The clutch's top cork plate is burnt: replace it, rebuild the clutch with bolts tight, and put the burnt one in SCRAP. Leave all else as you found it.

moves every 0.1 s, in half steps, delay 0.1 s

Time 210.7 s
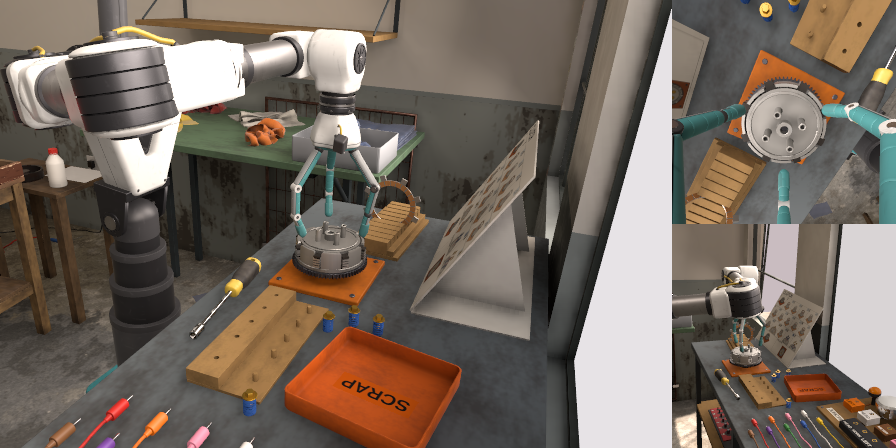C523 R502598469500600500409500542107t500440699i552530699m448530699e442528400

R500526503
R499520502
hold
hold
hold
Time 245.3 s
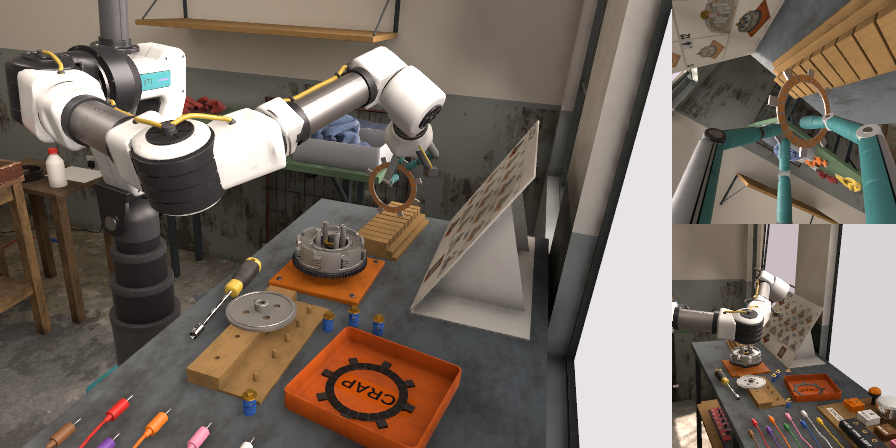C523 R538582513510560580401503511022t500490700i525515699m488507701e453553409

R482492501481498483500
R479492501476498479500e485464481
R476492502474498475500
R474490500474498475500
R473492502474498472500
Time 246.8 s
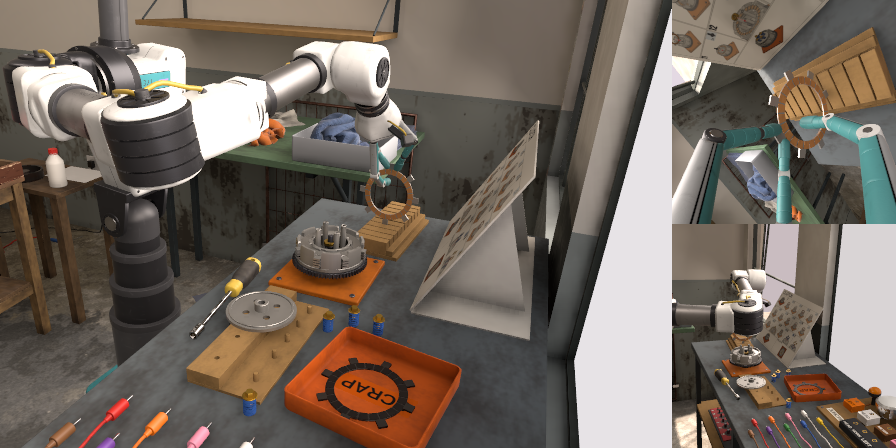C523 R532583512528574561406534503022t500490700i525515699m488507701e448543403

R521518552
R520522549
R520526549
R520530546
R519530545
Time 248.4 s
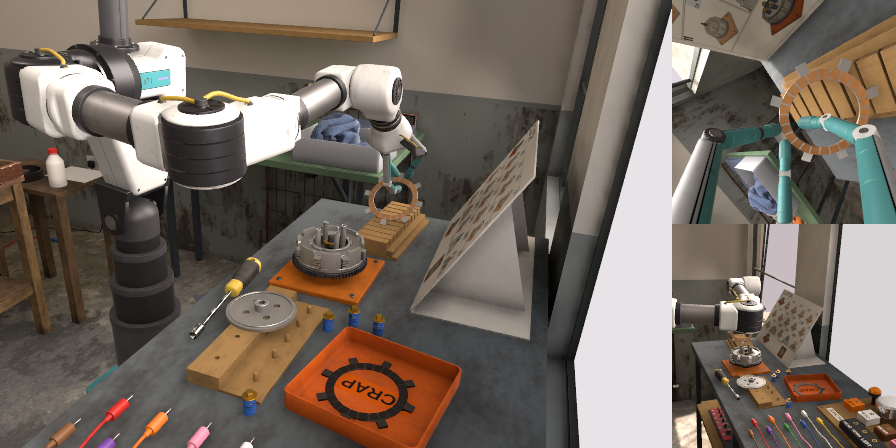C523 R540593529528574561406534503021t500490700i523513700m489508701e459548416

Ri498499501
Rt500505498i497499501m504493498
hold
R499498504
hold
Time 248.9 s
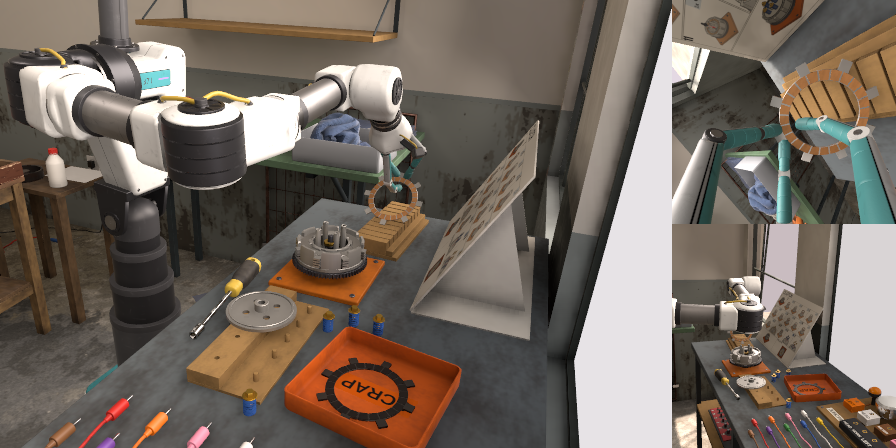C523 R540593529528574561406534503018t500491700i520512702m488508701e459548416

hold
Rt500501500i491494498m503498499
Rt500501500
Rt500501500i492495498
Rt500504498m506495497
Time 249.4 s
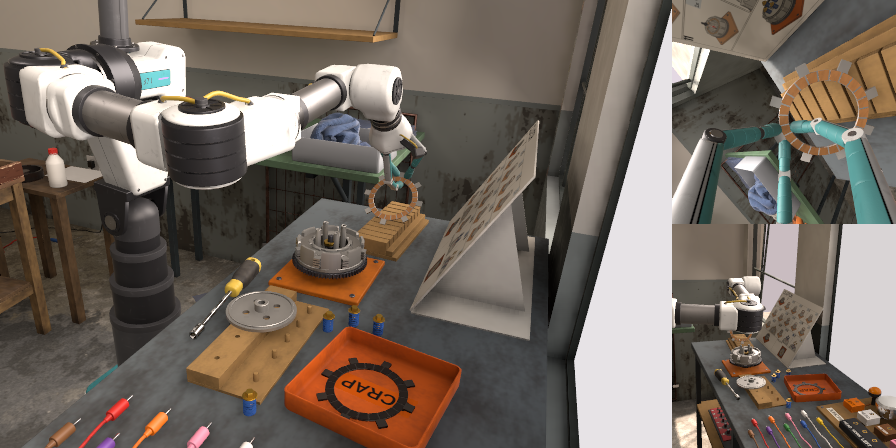C523 R540593529528574561406534503014t500490700i513508701m488508701e459548416

Rt500510497i490494496m513491495
Rt500515495i483491493m519488492
Rt500516494i482490492m520487491
Rm519486491
Rt500514494i483489493
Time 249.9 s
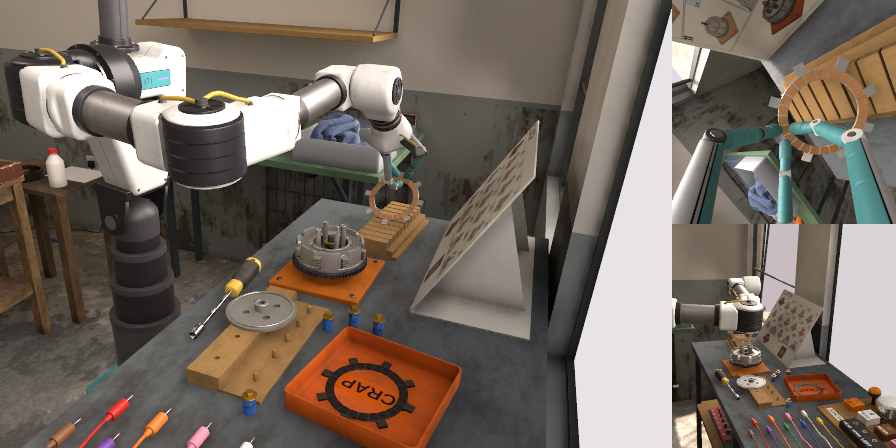C523 R540593529528574561406534503011t500492699i512507700m490508700e459548416

hold
R499496502
R499490502
R492482494496500502500
R482476481491498505500m518485491e495468491
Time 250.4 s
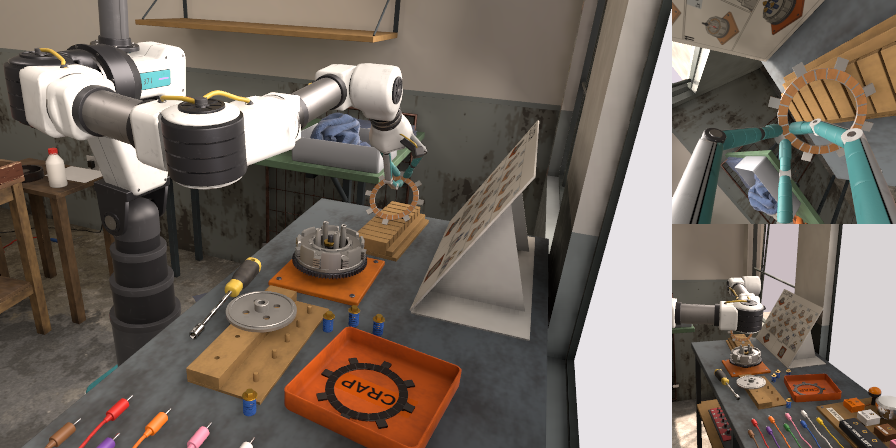C523 R540593529528574561406534503011t500491699i512507700m490508700e459547416

R468470460481498508500e488448483
R452462438473496512500e482432478
R439458422466496514500e477424477
R432458412462496516500e473426476
R429470409461496518500i484489493m517484492e472432478
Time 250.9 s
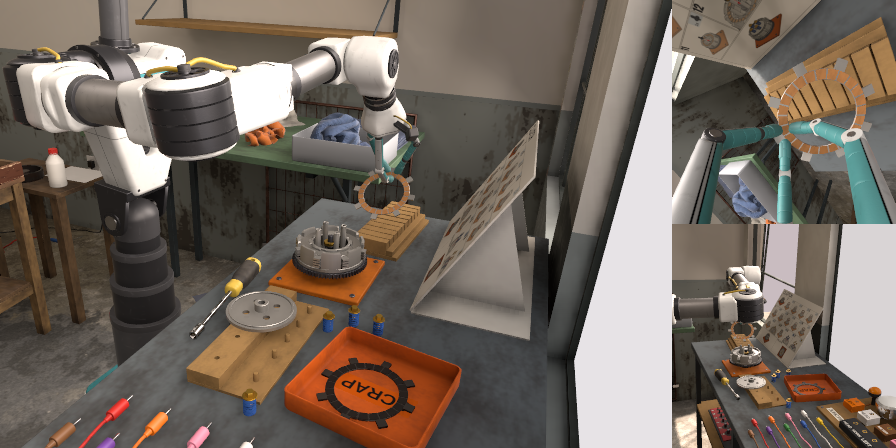C523 R532587517522584549404527497011t500491699i512507700m490508700e457537413

R428486407460496519500e473440482
R428502407460494519500e473450482
R428512407460494519500e473458482
R428518407459494517500
R430522408459496517500
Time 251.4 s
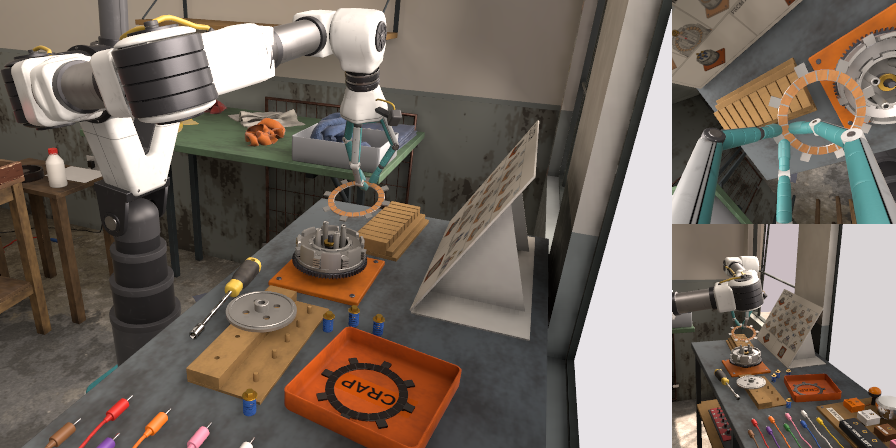C523 R517587496510596525402514488011t500491699i511507700m489507700e451525409

R437530421465496513500
R454544442474498510500
R471552465484498508500
R487552485e501518496
R495540496
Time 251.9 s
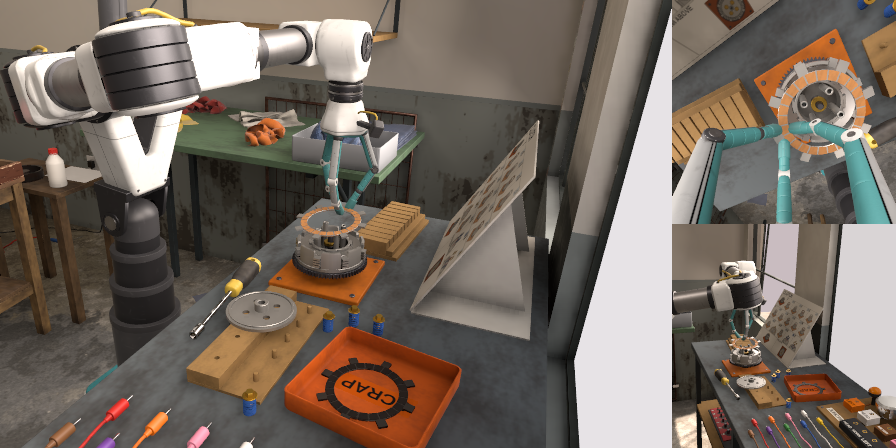C523 R506595481503600507401504484011t500491699i511507700m489507700e447523405

hold
Ri485489493m517484491
hold
hold
R502500501502494504500
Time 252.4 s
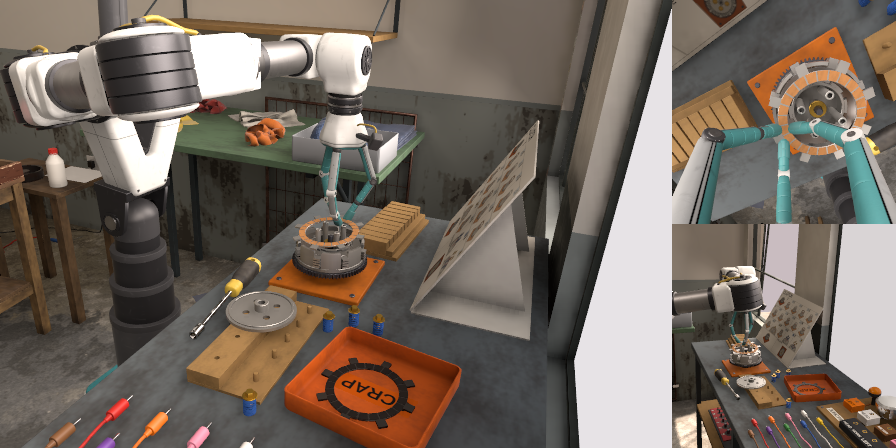C523 R506599481502600506401503484011t500491699i511506699m489506700e447525405

R504500501504490508500
R504502501504490508500i486489494
R504502501
R500506503
R499508502
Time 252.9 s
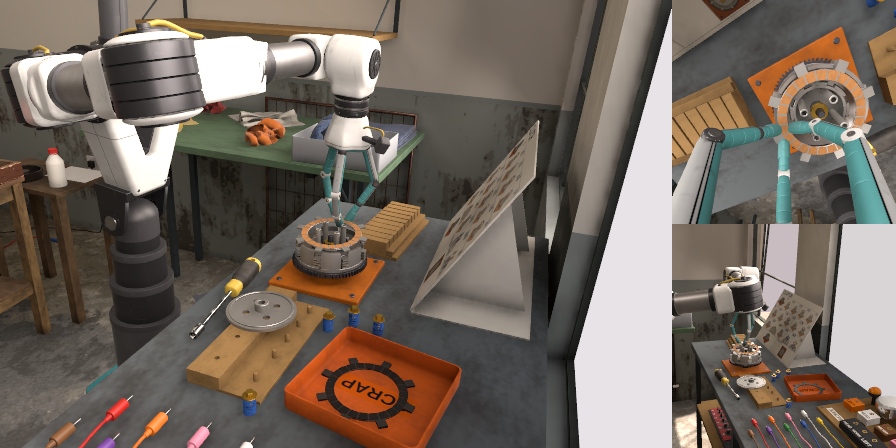C523 R507599481498600508402499479011t500490699i512506700m489506700e448526406

R499510502
R499510502
hold
hold
R500500503
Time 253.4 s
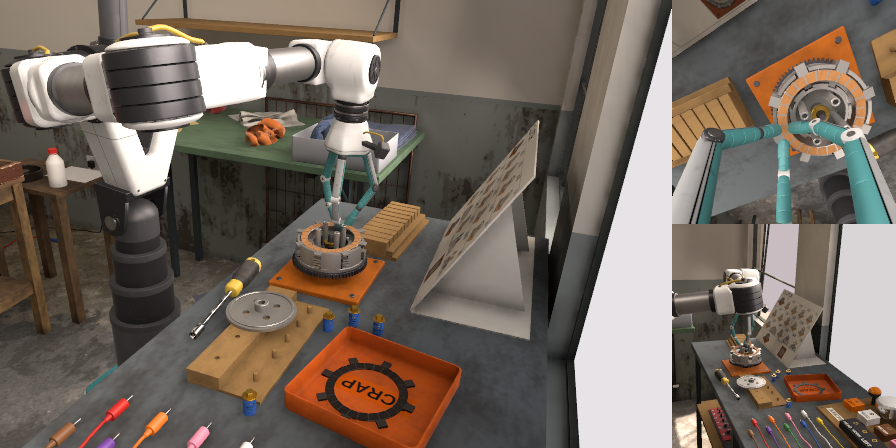C523 R507602481498600508402499479011t500490699i512506700m489506700e449527406

Rt499516494i487490494
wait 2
R498498503t499512496i490492496m513488494
Rt500504499i497497499m505496498
Rt500499500i501500500m499500500
Rt500499500i501501500m499500500
Rt500498500i501501500m499500500
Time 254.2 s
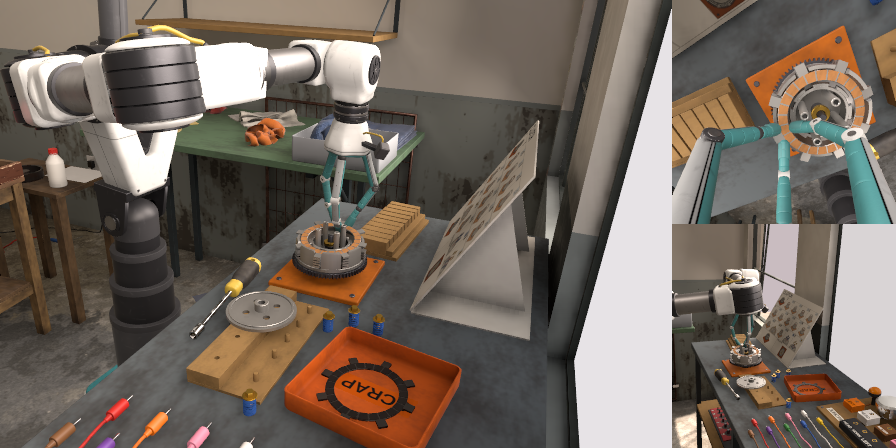C523 R507602481498600508402499479015t500489699i513507700m487507700e449528406

Rt500498500i502501500m498501500
Rt500494500i504502500m495502500
Rt500489500i506503499m494503499
Rt500489500i503502499
Rt500496500
Rt500501500i500501500
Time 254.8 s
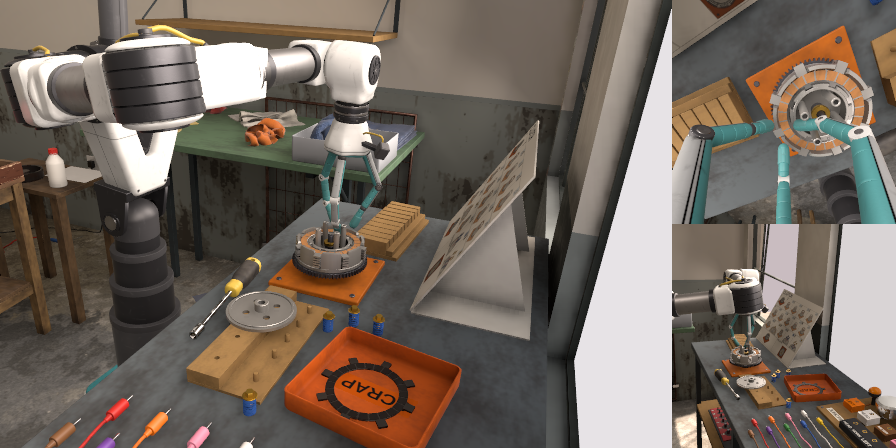C523 R507602481498600508402499479031t500477699i519510699m481510700e449528406

hold
hold
R500490503m501500500
R499482502
R499466502
R499456502
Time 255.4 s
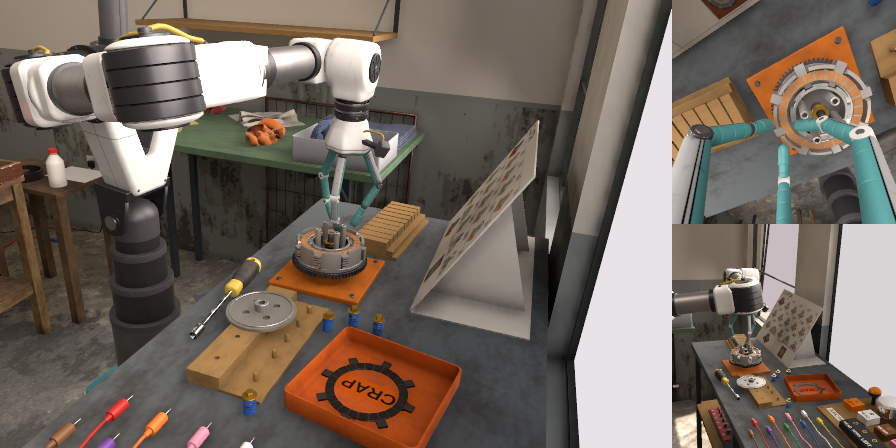C523 R507600481498600508402499479030t500478699i518511699m481511699e449527406

R500450503
R499454504e496472505
R499466504e496480502
hold
hold
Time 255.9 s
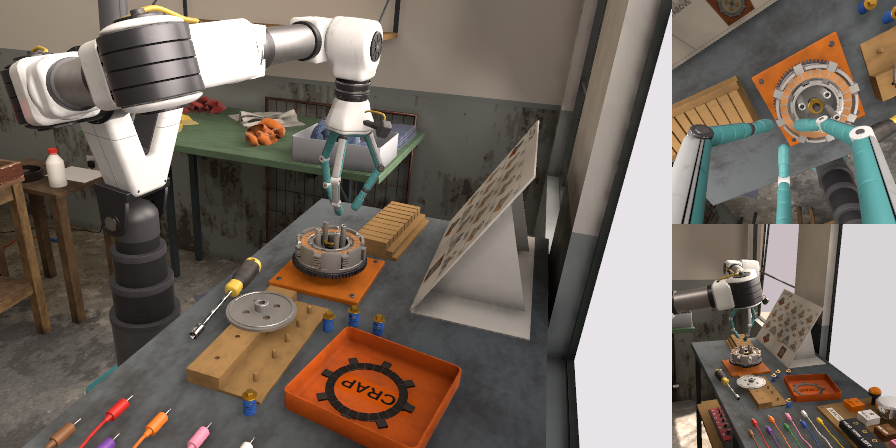C523 R507592481498600508402499479030t500478699i518511699m481511699e448522406

hold
hold
R485498481500508500500t500497500i503502500m497502500
R470500454497516500500t500491500i508504500m492504500
R446500416496528499500t500487500i512507500m488507500
R430502388496536499500t500484500i514508500m486508500e399500422
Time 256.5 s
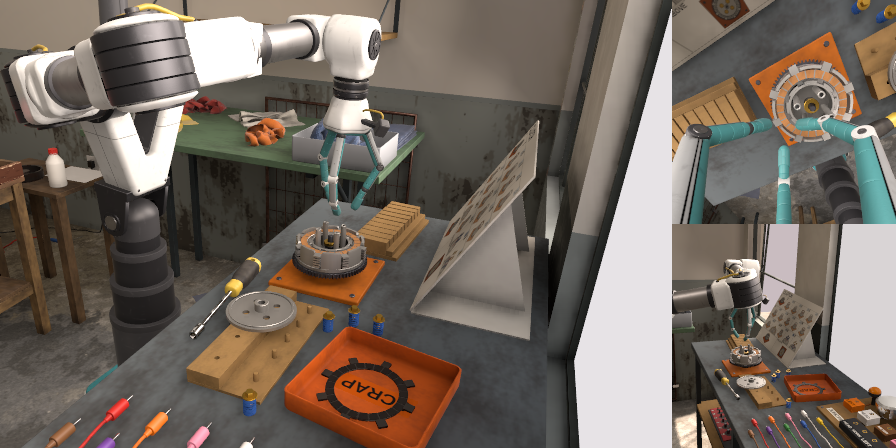C523 R505592478498600507402499482038t500474699i522513699m478513700e446522404

R419502372496542499500t500484500i515509500m485509500
R414504366494544501500t500484500i515509500m485509500
R414514366494546501500t500484500i515509500m485509500
R418526368493546502500t500486500i512507500m488507500e369522434
R423548374493546502500
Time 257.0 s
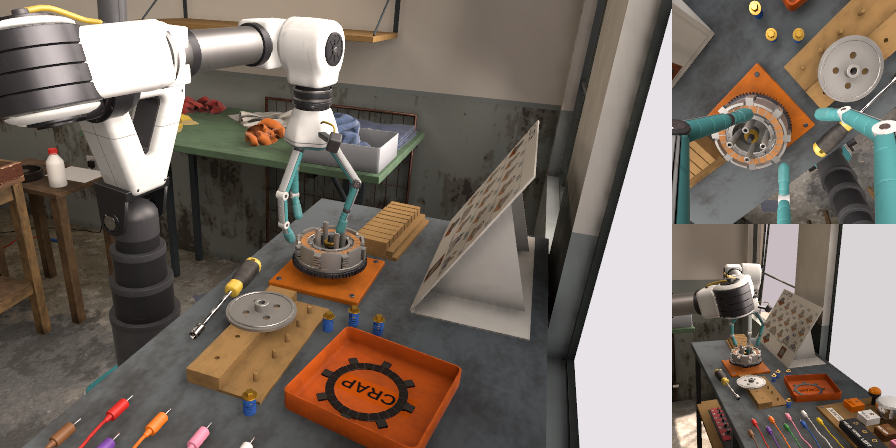C523 R491593453501600505401500510093t500447700i546527699m454526700e423524388

R428562384493544502500
R438566404493538502500
R451558426494530501500
R470542457496518502500
R485532481497510500500
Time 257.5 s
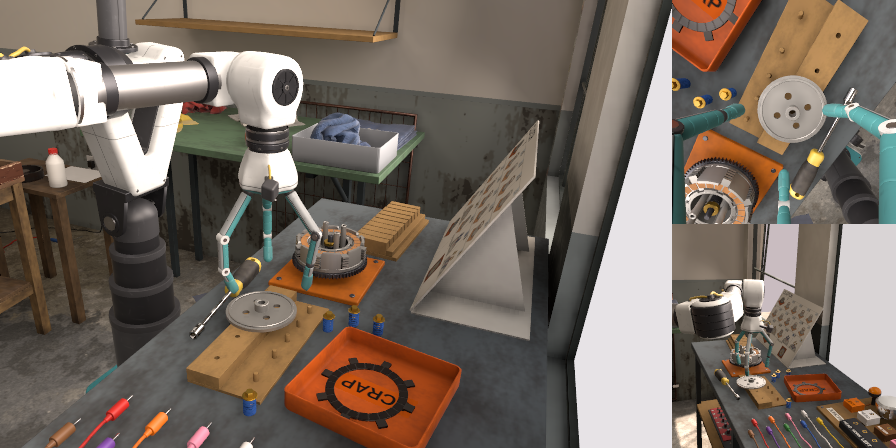C523 R477604430500600501408500538109t500439700i552530699m448530700e400531379

R496518495
hold
hold
hold
R499508504t500503500i498498500m502499500
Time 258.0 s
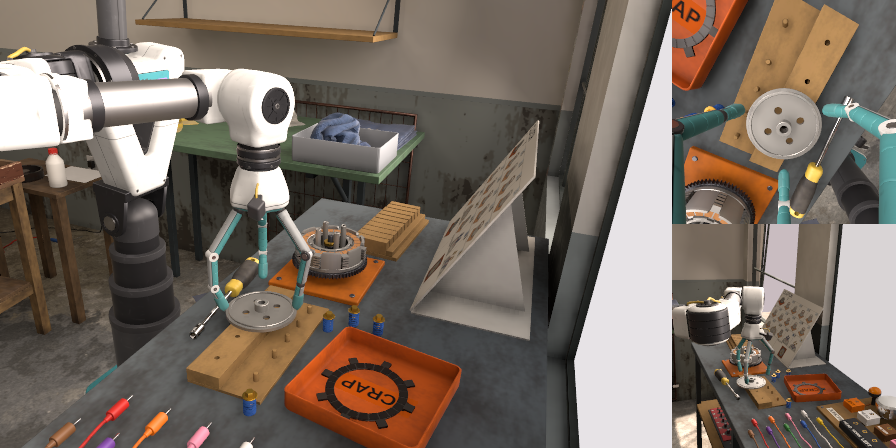C523 R475609427500600500409500542109t500439700i552530699m448530700e398533378

R499516504t500505500i496497500m504498500
R499524504t500505500i496497500
R499524502i497499500m503498500
R499520502t500507500i491495500m509495500
R499512502t500502500i497499500m502498500
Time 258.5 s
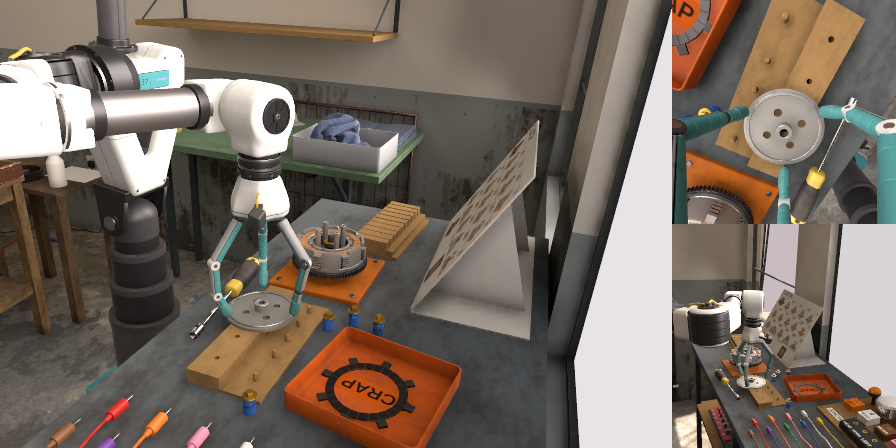C523 R475613427500600500409500542098t500444700i548528699m452528700e398535378

R499508504t500499500i501501500m499501500
Ri504503500m496502500
Ri504502500m496502500
hold
hold
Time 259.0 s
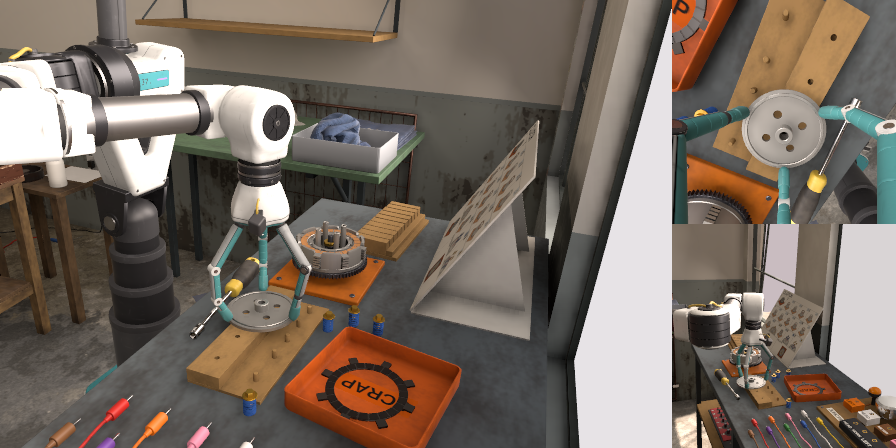C523 R475614427500600500409500542099t500445699i548528699m452528699e398536378

R499498502i498499500m502499500
Ri496498500m504497500
Ri496497500
Ri496497500m501500500
Rt500504500m504498500
Rt500508500i491495500m510495500
Rm511494500
Rt500507500i490495500m511493500
hold
Rt500508499i490494499m510494499
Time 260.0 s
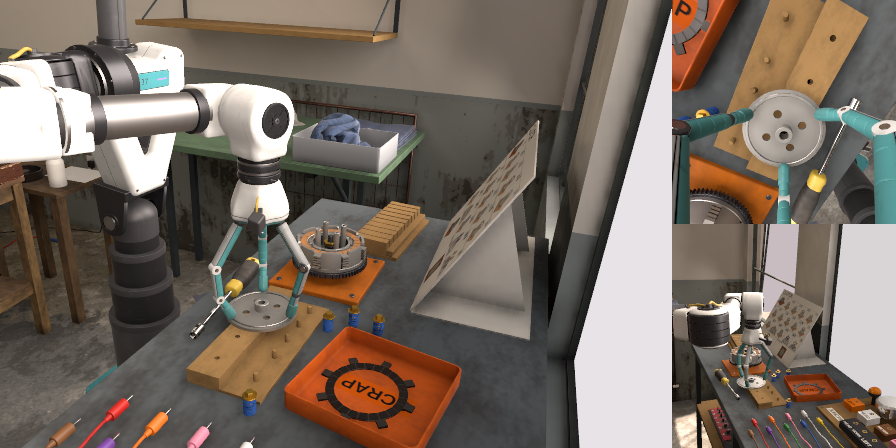C523 R475614427500600500409500542085t500451699i542524699m457525699e398536378

Rt500507499i489494499m511494499
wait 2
Rt500511499i484491498m516491498
Rt500512499i483490498m518490498
Rt500513498i481489497m520489497
Rt500514498i480488497m521488497
R499502502t500516498i478487497m523487497
R499496502t500517498i477486496m524486496e493494499
R499488502
R498472503
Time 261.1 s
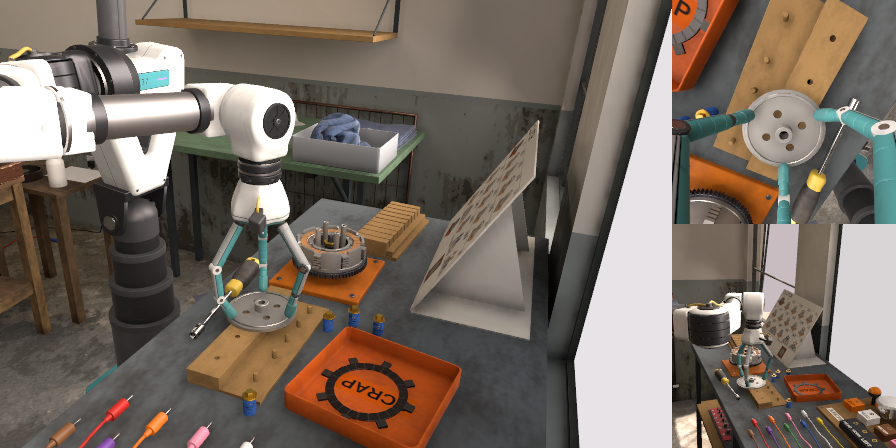C523 R475614427500600500409500542085t500452699i542524699m457525699e398536378

R503458512
R512450524
R525438542
R538424562
R550412579e579448528
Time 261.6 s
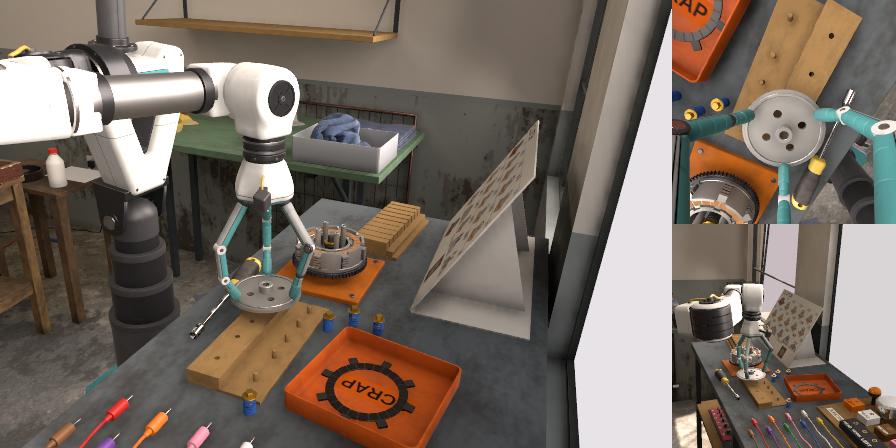C523 R478605430500600500409500542085t500452699i542524699m457525699e401532379

R554412590e587442537
R560428599500502500500e597450545
R565452609e602460551
R570474615e607472558
R574488620e614480568
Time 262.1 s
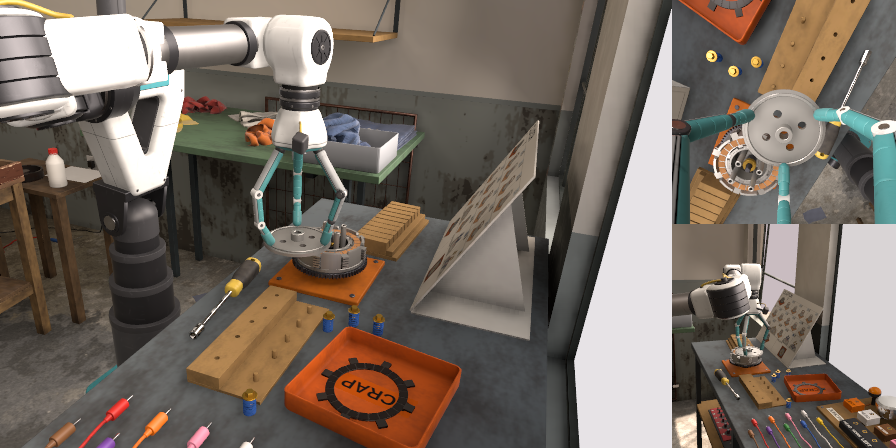C523 R489591449500600500410500543085t500452699i542524699m457525699e419522387

R566496614e599488564
R555498596e580492557
R539504568
R521512539
R508514516
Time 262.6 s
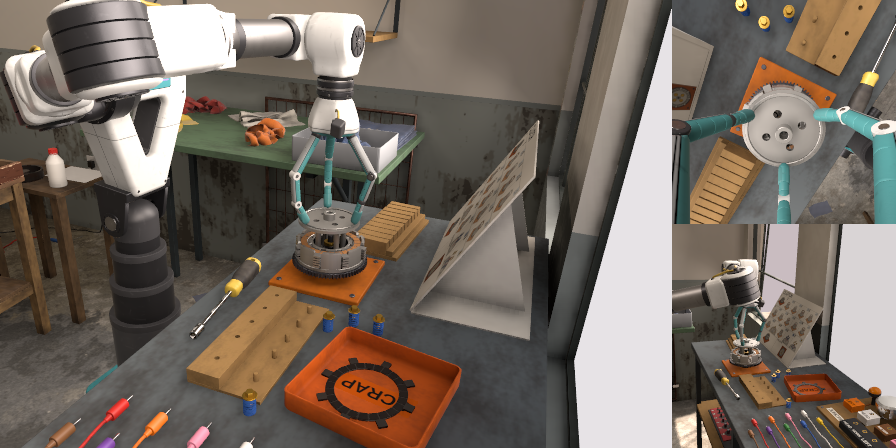C523 R501591468500600500410500543085t500452699i542524699m457525699e439518400

R501512506
hold
hold
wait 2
R499498502
R499500502
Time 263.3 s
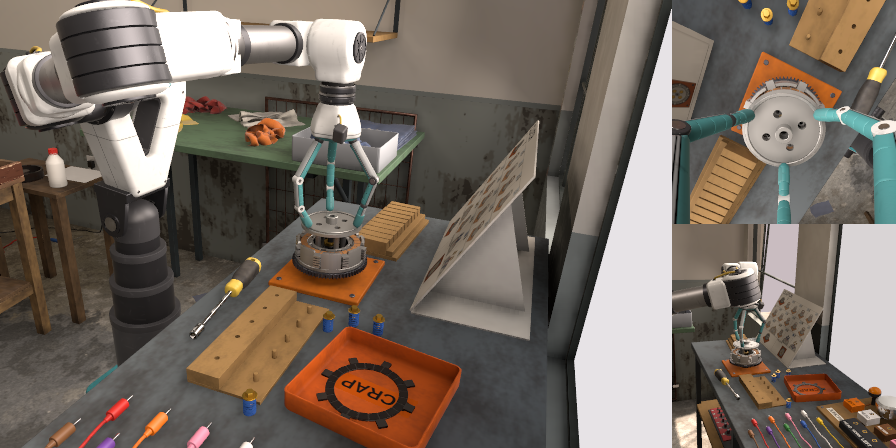C523 R502594469500600500410500543085t500452699i542524699m457525699e440519401

R499502502
R499502502
R499502502
R499502502
R498502503
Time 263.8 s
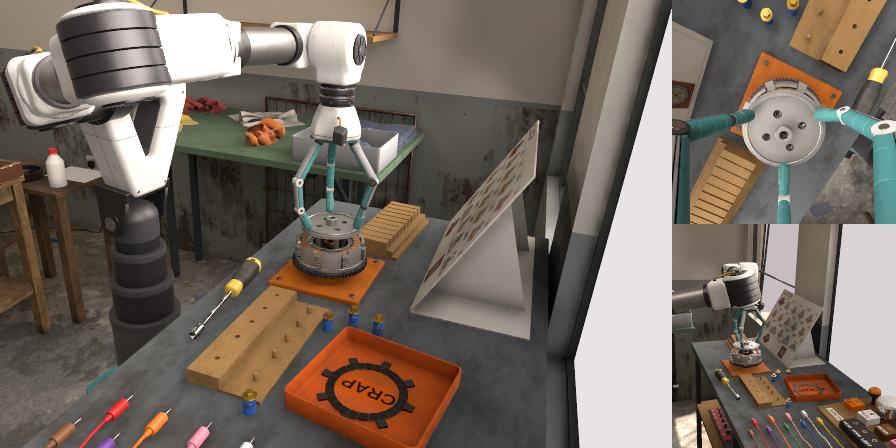C523 R502594469500600500410500543085t500452699i542524699m457525699e440520401

hold
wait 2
R500498503
hold
hold
R499500502
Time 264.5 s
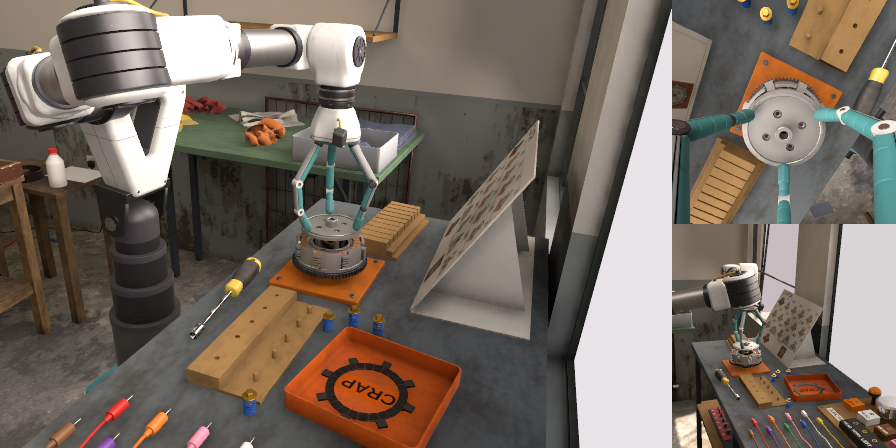C523 R502595469500600500410500543085t500452699i542524699m457525699e440520400

R498504503
R498508503
R499510504
R500510503
R500512503
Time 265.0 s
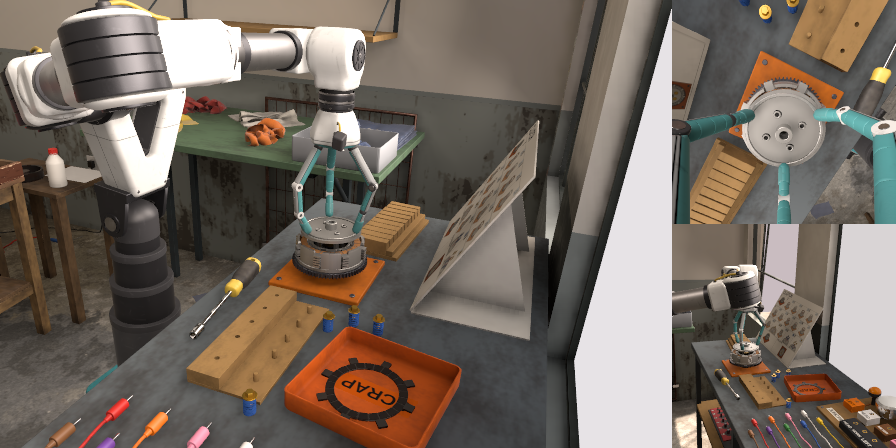C523 R502597469500600500410500543085t500452699i542524699m457525699e441521400

R499512502
R499514502
R499512502
R499512504
R499510504
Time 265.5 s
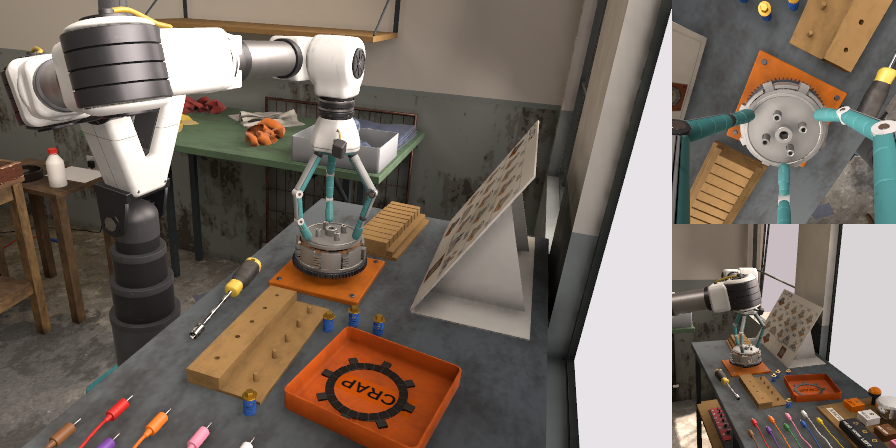C523 R502600469500600500410500543085t500452699i542524699m457525699e441523400

R499510504
R499506502
R499504502
hold
hold
Ri476486496m524486496
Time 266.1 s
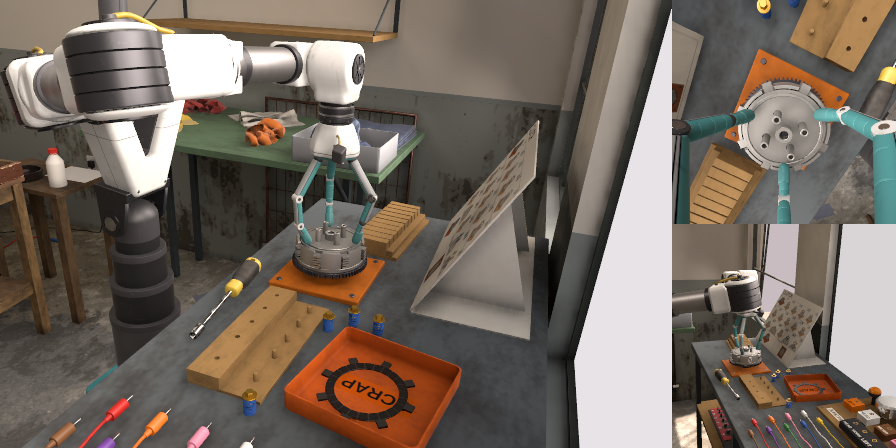C523 R502602469500600500410500543085t500452699i542524699m457525699e441524400

Rt500511499i483490498m518490498
Rt500501500i496498500m505497500
Rt500493500i505503500m496502500
Rt500491501i507504500m494503500
Rt500491501i508505500m494504500
Rt500497500m495503500
Rt500501500i501500500m499501500
Ri499499500m501500500
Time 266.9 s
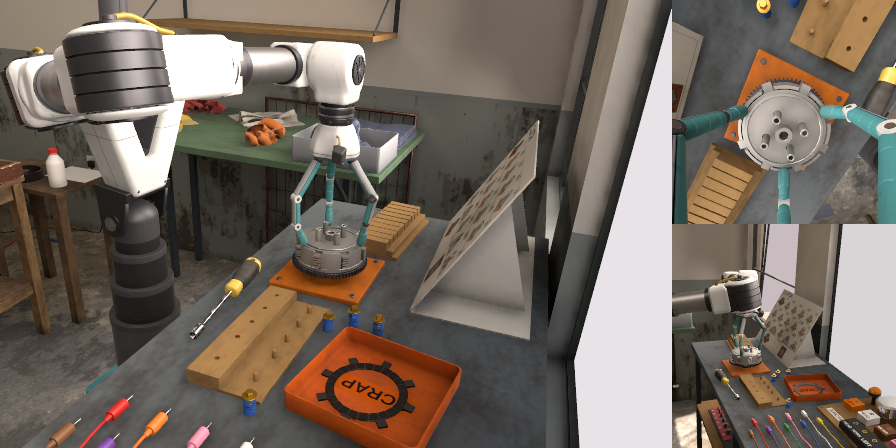C523 R502602469500600500410500543102t500443700i550529699m450529699e441524400

Rm501499500
R500492503m501499500
R499480502
R499464504
R498454503e493476502
R499452504e495474504
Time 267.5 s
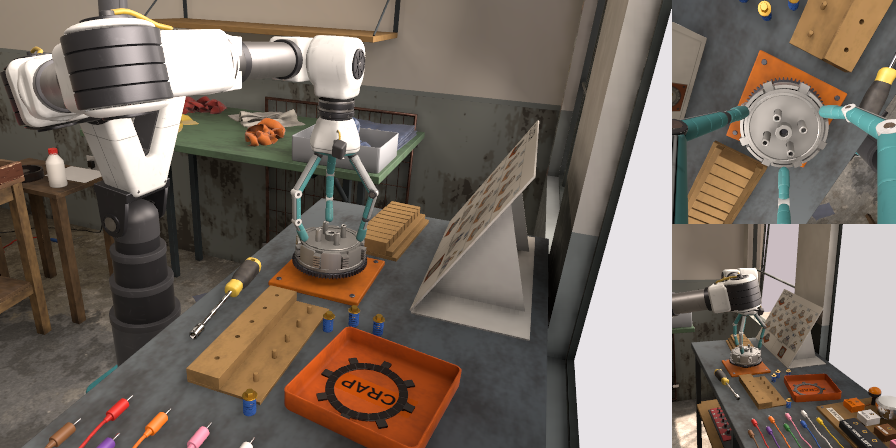C523 R502599469500600500410500543099t500444700i549528699m451528699e441523400

R498464503e494482501
Re497490500
R499492502
hold
hold
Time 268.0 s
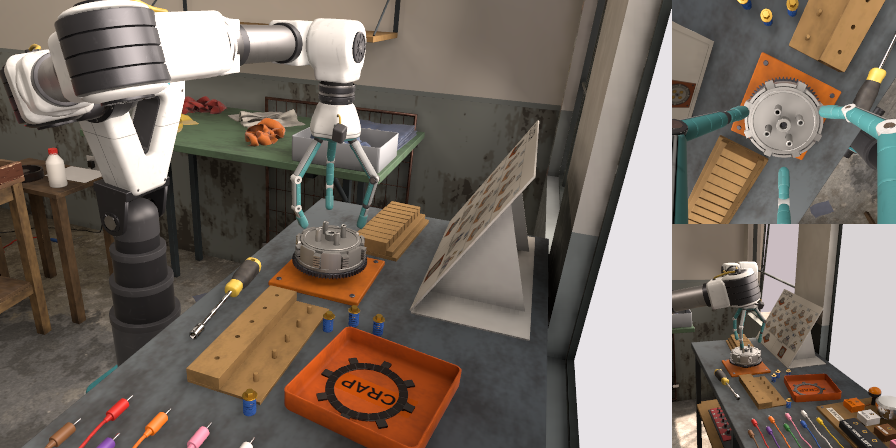C523 R502593469500600500410500543099t500444700i549528699m451528699e440519401

hold
R505482491500498500500t500505500i495497500m505497500
R511468473t500511500i490495500m510494500
R525468438500496500500t500512500i489494500m511494500
R538484408500496500500t500512500i489494500m510494500
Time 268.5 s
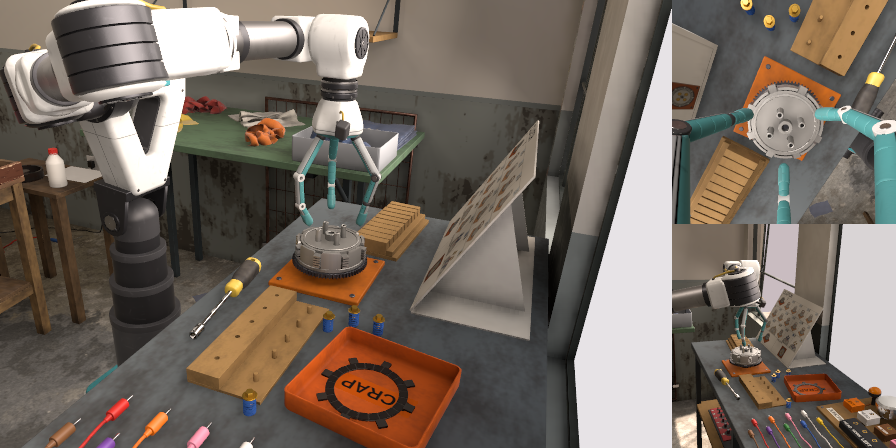C523 R503591466500600500409500542083t500453700i542524699m459524699e440519400

R546512389500494500500t500512500i490494500m510494500
R549534384t500512500i490494500m510494500e477532474
R547552384498496499500t500513500i490494500m510494500
R544564387497496500500t500513500i490494500m510494500
R544572390498494499500t500506500i491495500m509495500
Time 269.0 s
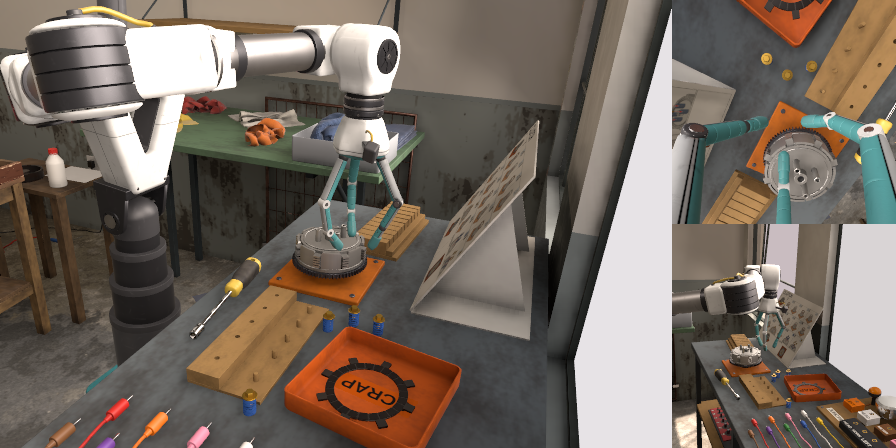C523 R512595444500600501408500539044t500473700i525515699m474515699e435523395

R545574393t500504500i496498500m504498500
R539564407498496499500t500503499m502499499
R529552426t500508498i492495498m508496498
R517540458t500499500i499499500m501499500
R507530481498498499500t500497501
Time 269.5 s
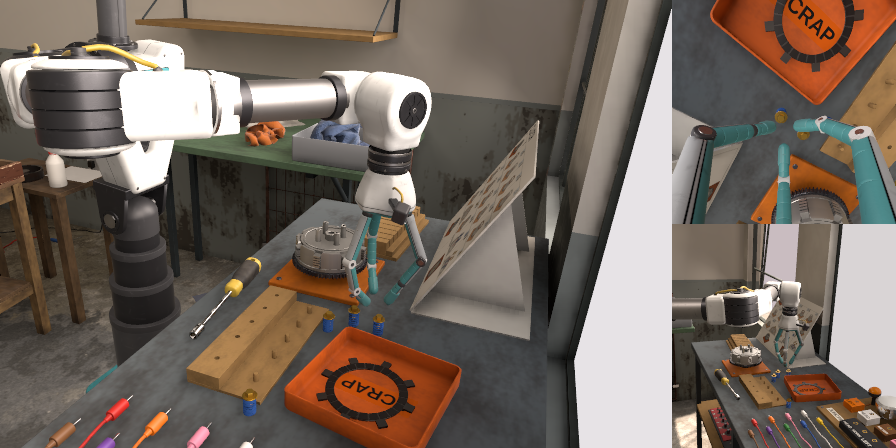C523 R520609425500600501407499537022t500483698i515509698m485509698e434532393

R501516496i503502501
R499506502
hold
hold
hold
hold
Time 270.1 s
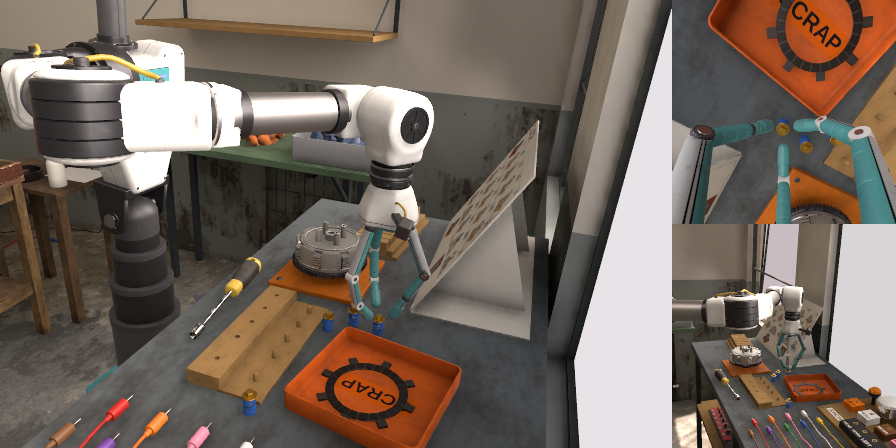C523 R521612423500600500407500536028t500479700i518510699m482510699e434534393

hold
hold
R500496503
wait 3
R500506503
R500516503
R500524503
R500526503
R499522502
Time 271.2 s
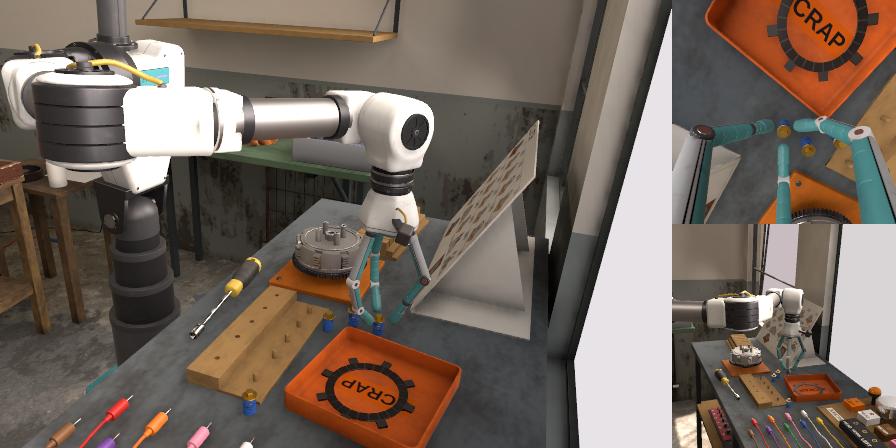C523 R521615423500600500407500536028t500479700i518510699m482510699e434535393

R498516503
hold
hold
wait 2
Rt500506500i495497500m504498500
Rt500511500i491495500m509495500
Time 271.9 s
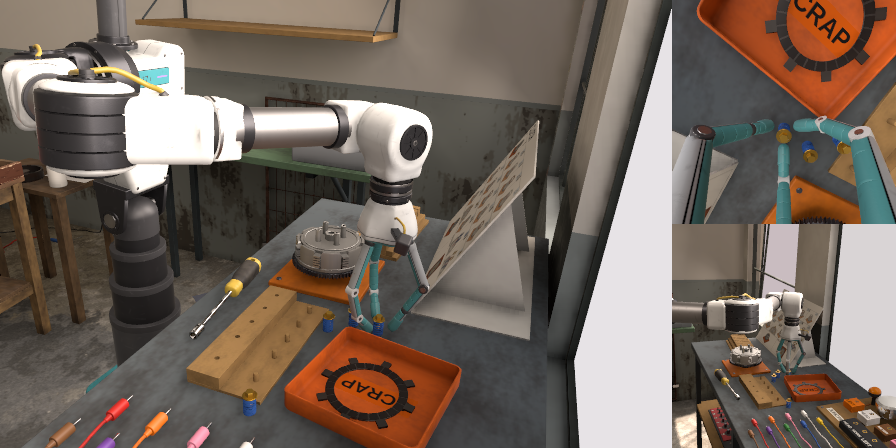C523 R521618423500600500407500536028t500479700i518510699m482510699e434537393

Rt500504499i496498499m504498499
Rt500505498i493496498m507496498
Rt500505498i493496498m506497498
Rm506497499
hold
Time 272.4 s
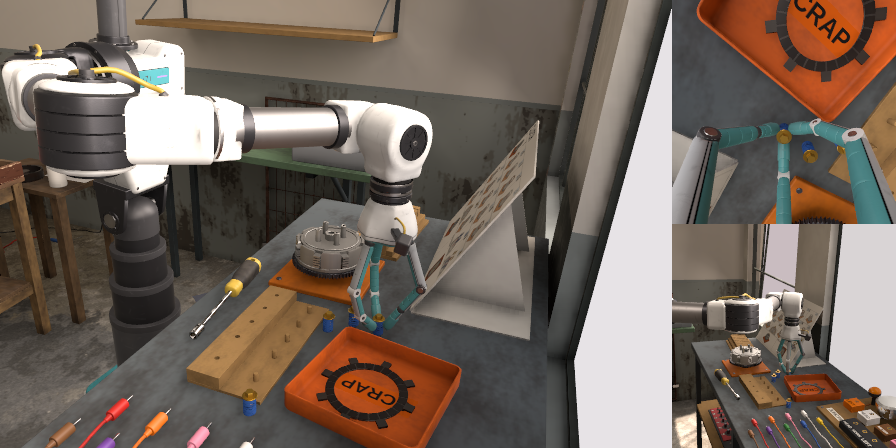C523 R521618423500600500407500536013t500488699i511506699m488506699e434537393

Rm506497498
R500496503
R500492503
R499482502
R499468502
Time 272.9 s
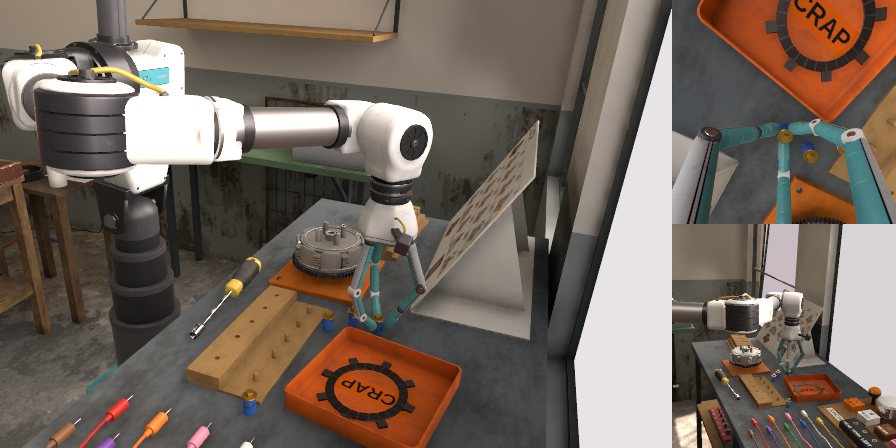C523 R521617423500600500407500536013t500488699i511507699m489506699e434537393

R493456512500492500500
R487450530500478500500
R476438560500458500500e500472503
R466422587500436500500e499462504
R455408607500420500500e501452508
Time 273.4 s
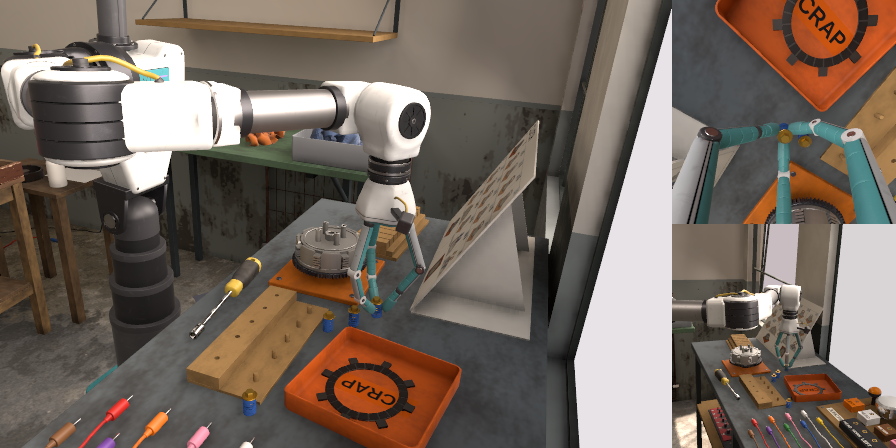C523 R520610426500600500404500527013t500488699i511507699m489506699e434534393

R451398619500412500500
R447404624499408502500
R447412628499408502500
R443434633500408503500
R440458640502408501500e532478530
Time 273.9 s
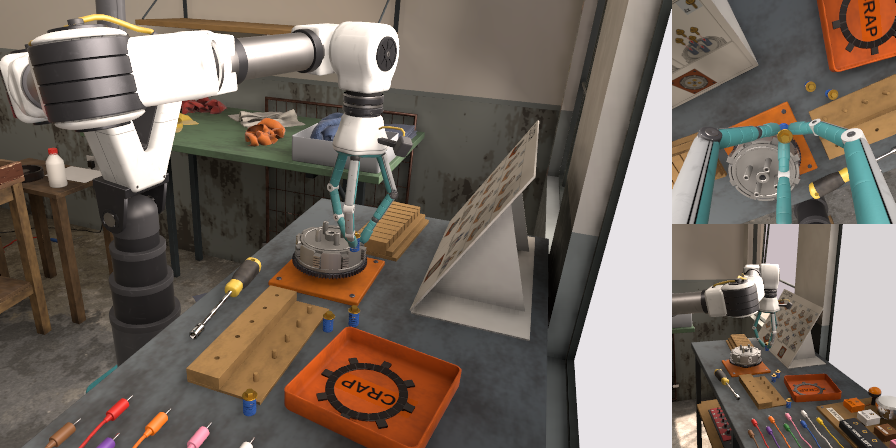C523 R510592449501600500405500469013t500488699i511507699m489507699e436524396

R443484633502414501500
R453506610500428500500
R467522576502450501500
R483530542502472501500
R492528517
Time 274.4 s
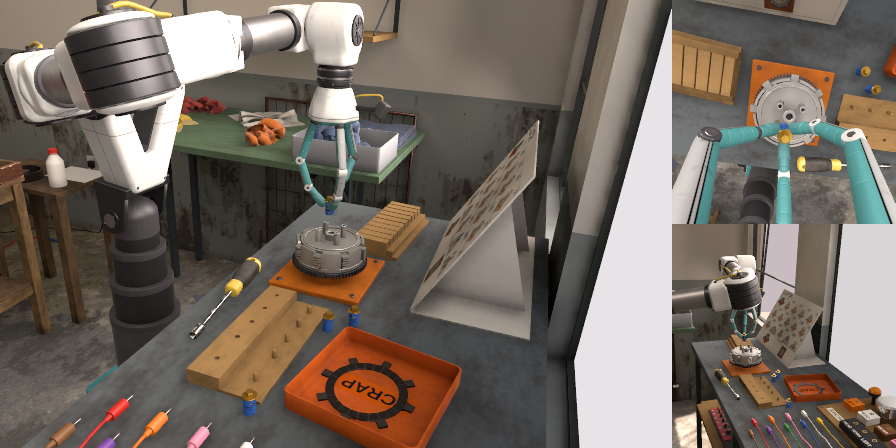C523 R500588473500600499436500423013t500488699i511507699m489507699e443522402

R498518506
hold
hold
hold
hold
hold
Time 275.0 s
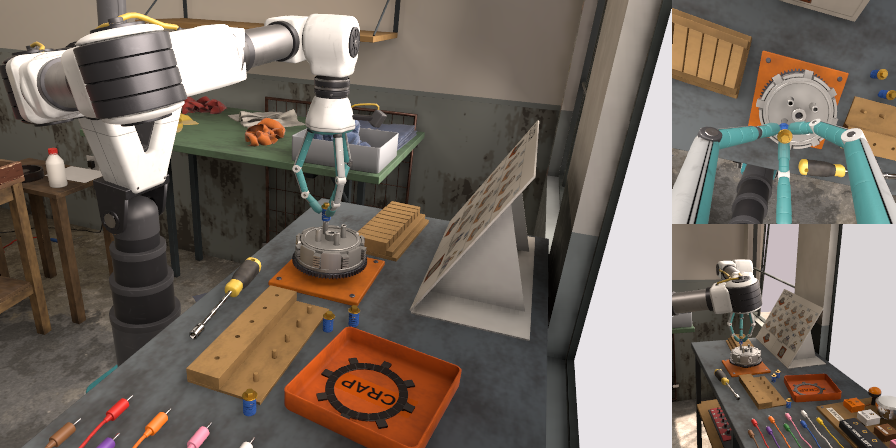C523 R499592475500600500440500420013t500488699i511507699m489507699e444525402

R499498502i493497497
R500500500
hold
R499502502
R500502503
R499504504
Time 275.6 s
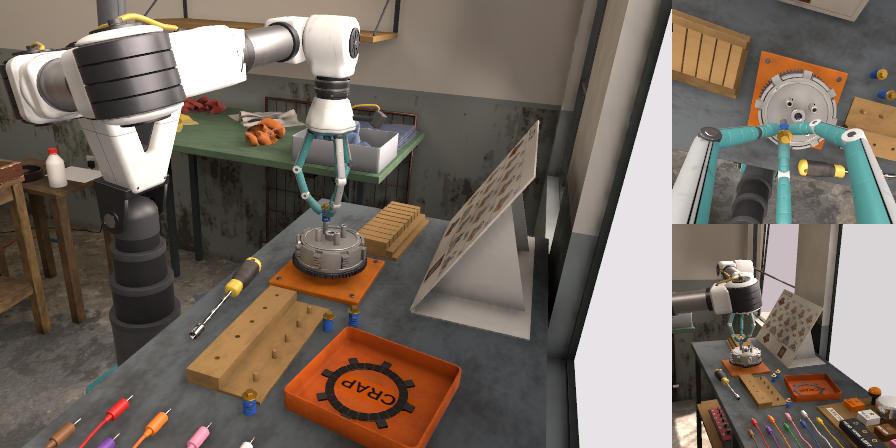C523 R499592474500600500440500420012t500488699i510507699m488506699e444525402

hold
hold
hold
hold
hold
